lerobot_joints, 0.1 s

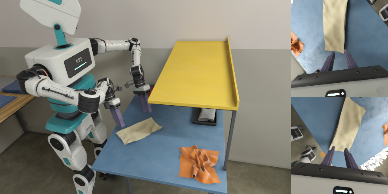R joints 79 3 -108 114 60 -93 53, 327 0 77, 31 -14 -94, 84 -42 34, 40. L joints 73 56 -97 121 58 -60 -45, 433 173 78, 29 -20 -94, -84 42 -35, 40. Torso joints 409. Base. Camera 887 -815 841, -36 77 -52, 92 37 -9
{"right_j1.pos": 79.4, "right_j2.pos": 2.5, "right_j3.pos": -108.1, "right_j4.pos": 113.9, "right_j5.pos": 59.9, "right_j6.pos": -93.2, "right_j7.pos": 52.6, "right_grip.pos": 32, "left_j1.pos": 72.9, "left_j2.pos": 56.0, "left_j3.pos": -97.1, "left_j4.pos": 120.7, "left_j5.pos": 58.0, "left_j6.pos": -59.9, "left_j7.pos": -44.9, "left_grip.pos": 32, "t1.pos": 408.5, "forward.pos": 0.0, "left.pos": 0.0, "turn_left.pos": 0.0}

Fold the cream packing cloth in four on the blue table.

{"right_j1.pos": 81.8, "right_j2.pos": 9.6, "right_j3.pos": -106.5, "right_j4.pos": 115.1, "right_j5.pos": 61.4, "right_j6.pos": -86.5, "right_j7.pos": 40.6, "right_grip.pos": 32, "left_j1.pos": 75.3, "left_j2.pos": 53.2, "left_j3.pos": -97.1, "left_j4.pos": 120.0, "left_j5.pos": 62.5, "left_j6.pos": -64.9, "left_j7.pos": -38.3, "left_grip.pos": 32, "t1.pos": 408.5, "forward.pos": 0.1, "left.pos": -0.1, "turn_left.pos": 0.0}
